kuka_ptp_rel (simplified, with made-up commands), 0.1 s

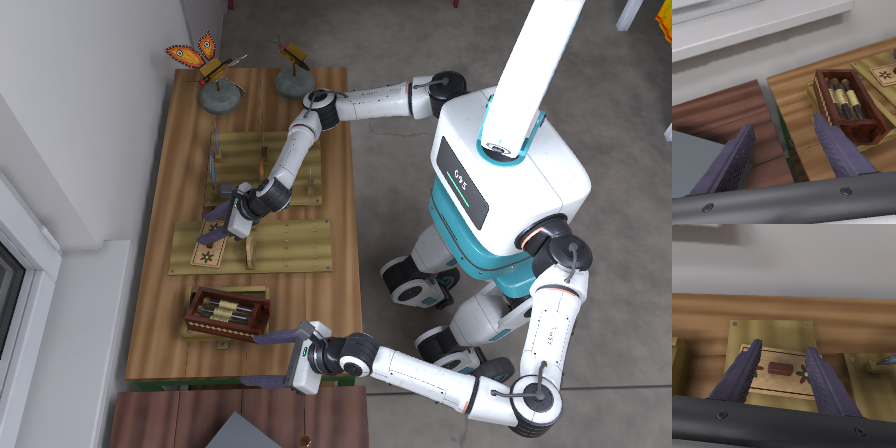R joints 73 29 -74 84 -150 88 79, 678 -240 82, 62 -35 -71, -49 -87 0, 57. L joints 95 50 -96 93 -100 36 16, 670 159 169, 67 -45 -59, -56 -83 -1, 77. Torso joints 250. Base. Camera 684 591 1317, -21 -50 -84, -93 37 2

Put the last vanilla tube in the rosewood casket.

L: PTP_REL {A1 -0.13, A2 -3.35, A3 -0.10, A4 -0.69, A5 -3.95, A6 1.09, A7 3.99}
L: GRIP(106.0)
